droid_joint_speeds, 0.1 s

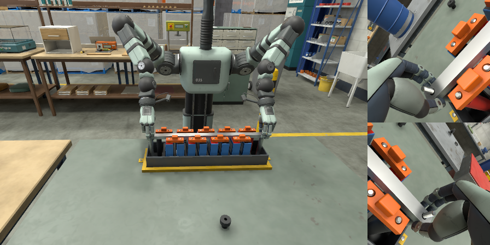R joints 148 37 15 123 28 12 -24, 495 -267 128, 0 0 -100, 100 0 0, 21, tips 12 20 104, 20 53 106, 4 53 105, -8 36 47. L joints 142 27 28 124 35 16 -8, 494 188 125, 1 0 -100, -100 0 -1, 21, tips 12 -22 104, 20 -55 105, 5 -55 105, -9 -35 47. Torso joints 787. Base. Camera 1216 -182 572, -88 6 -47, 5 100 2

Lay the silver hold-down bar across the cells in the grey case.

[0.19, -0.01, 0.00, 0.02, 0.07, -0.15, 0.04, 0.66, 0.000, -0.032, -0.002, 0.000, 0.054, 0.003, 0.000, 0.052, 0.000, 0.000, 0.000, 0.000, 0.17, 0.02, 0.02, 0.02, 0.05, -0.16, 0.02, 0.67, 0.000, 0.032, -0.002, 0.000, -0.042, 0.000, 0.000, -0.042, 0.000, 0.000, 0.000, 0.000, 0.001, 0.000, 0.000, 0.00]
